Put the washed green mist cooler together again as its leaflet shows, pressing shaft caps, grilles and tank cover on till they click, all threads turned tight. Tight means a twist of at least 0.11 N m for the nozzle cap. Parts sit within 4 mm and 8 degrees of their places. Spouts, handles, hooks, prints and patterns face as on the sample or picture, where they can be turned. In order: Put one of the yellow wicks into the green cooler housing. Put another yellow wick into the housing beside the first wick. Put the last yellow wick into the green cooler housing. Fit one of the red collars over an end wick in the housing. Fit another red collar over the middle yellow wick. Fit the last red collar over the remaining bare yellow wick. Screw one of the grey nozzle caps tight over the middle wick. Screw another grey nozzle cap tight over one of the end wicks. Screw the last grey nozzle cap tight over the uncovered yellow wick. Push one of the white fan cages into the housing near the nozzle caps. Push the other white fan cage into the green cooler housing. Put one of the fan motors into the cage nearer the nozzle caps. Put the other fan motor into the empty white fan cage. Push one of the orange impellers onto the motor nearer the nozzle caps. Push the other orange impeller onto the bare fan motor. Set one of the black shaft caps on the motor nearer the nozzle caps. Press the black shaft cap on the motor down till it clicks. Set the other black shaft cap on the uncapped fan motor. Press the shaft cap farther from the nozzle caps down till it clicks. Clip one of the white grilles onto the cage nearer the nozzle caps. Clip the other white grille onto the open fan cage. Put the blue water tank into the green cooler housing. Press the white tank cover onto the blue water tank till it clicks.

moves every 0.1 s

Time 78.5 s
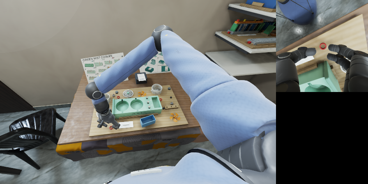C547 R449683337500600500408501538032t500472659i515527661m485526661e531551390 E482547

hold
hold
R499499499
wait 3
R499503500
R498508501
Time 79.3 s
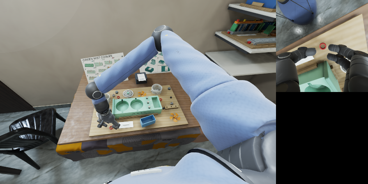C547 R449683338500600500408500538032t500472659i515527661m485526661e531552390 E482547

R498514501
R498518501
R498517500
R499513498
